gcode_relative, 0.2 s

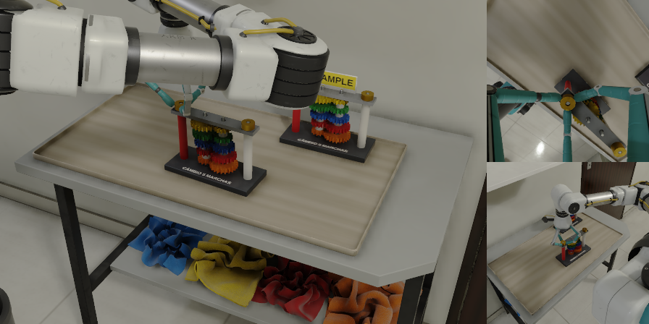R 492 -143 124, 0 0 -100, 32 -95 0, 26, tips 0 -20 167, 16 10 167, -17 9 168. Base. Camera -379 -822 739, 71 43 -55, 52 -85 0

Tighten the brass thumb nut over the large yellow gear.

G91 G1 X0.5 Y0.4 Z0.5 A0.1 B0.0 C23.6 S30.3
M100 (thumb) 0.0 -1.0 0.0
M100 (index) 1.9 1.2 0.4
M100 (middle) -1.9 1.2 0.3
